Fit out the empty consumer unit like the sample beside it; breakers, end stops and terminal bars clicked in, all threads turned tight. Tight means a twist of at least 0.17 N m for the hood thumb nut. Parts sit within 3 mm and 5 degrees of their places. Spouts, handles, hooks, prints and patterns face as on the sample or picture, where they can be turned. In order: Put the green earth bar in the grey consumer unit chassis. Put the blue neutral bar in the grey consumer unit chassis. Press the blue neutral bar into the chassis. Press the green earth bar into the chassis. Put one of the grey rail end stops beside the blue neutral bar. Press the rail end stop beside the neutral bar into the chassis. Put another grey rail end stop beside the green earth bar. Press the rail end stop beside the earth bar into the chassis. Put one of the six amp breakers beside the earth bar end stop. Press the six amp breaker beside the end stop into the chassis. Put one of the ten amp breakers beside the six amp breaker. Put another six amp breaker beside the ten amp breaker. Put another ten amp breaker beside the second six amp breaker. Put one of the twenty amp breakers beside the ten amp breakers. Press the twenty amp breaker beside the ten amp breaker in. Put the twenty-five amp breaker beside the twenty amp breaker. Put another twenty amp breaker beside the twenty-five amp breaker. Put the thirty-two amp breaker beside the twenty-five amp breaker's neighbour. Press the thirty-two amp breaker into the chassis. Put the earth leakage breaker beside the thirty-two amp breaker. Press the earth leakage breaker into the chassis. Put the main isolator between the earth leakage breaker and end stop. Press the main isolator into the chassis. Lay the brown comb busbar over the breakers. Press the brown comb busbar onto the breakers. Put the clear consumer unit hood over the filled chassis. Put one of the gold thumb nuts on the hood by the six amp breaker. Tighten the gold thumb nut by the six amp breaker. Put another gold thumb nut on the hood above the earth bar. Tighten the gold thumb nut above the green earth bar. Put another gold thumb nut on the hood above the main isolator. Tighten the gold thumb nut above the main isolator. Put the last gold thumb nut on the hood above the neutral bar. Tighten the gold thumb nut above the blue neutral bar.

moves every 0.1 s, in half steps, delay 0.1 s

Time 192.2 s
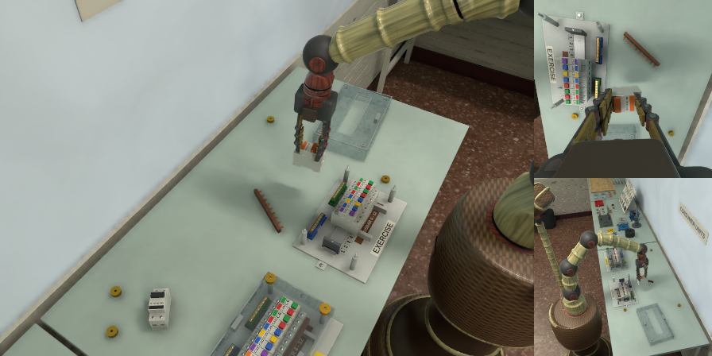C548 R532698456499600501409499541043e619578429

R557498372497512499500
R554498378497512499500
R551502392496512498500
R543510410496512498500
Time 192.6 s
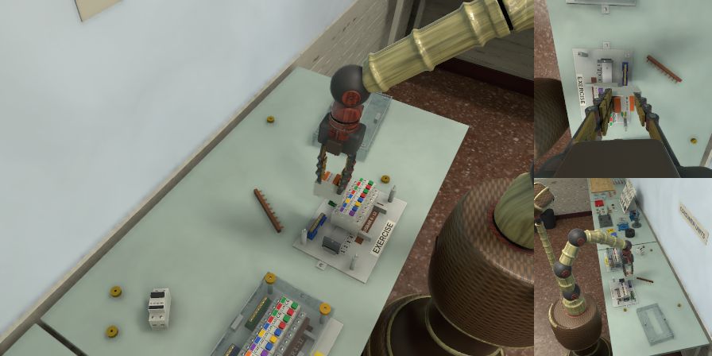C548 R544699429499600501413499549043e631573419

R530532441
R520552470
R511564491
R506560503
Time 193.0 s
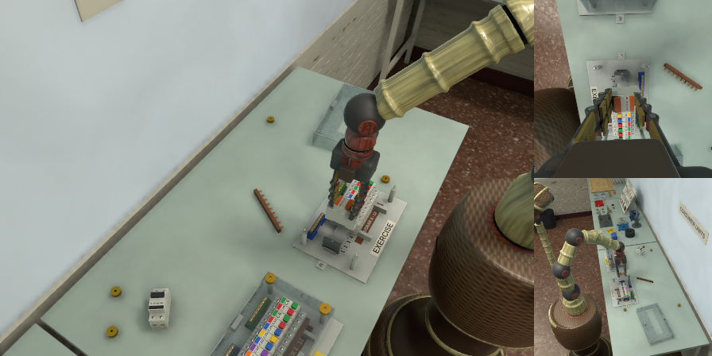C548 R549707418500600500415500552043e633574415

R506542506
R506522503
hold
hold
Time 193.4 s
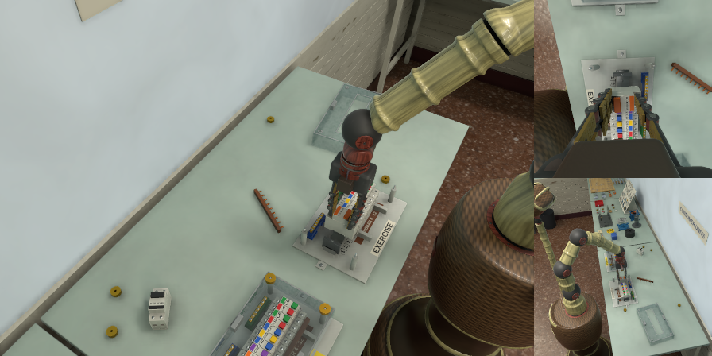C548 R550716418500600500415500552043e628576415

hold
R501498502
hold
hold
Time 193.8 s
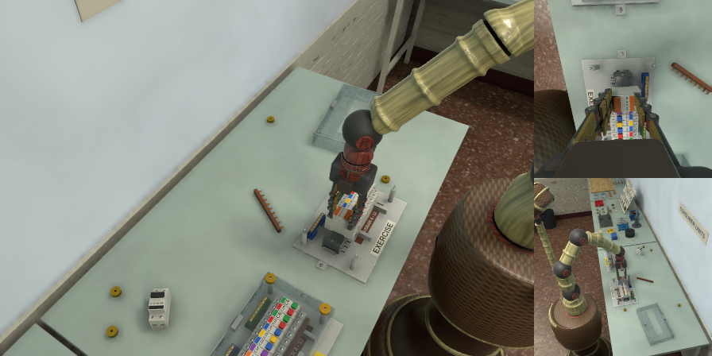C548 R550716418500600500415500552043e628576415

R504496502
R503496505
hold
hold
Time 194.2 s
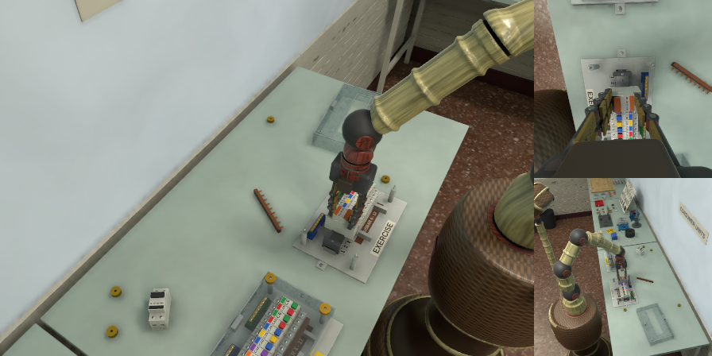C548 R550716419500600500415500552043e628576416

R503496501
hold
R505500501501500502500
R510510506503500505500
R513516506504500507500
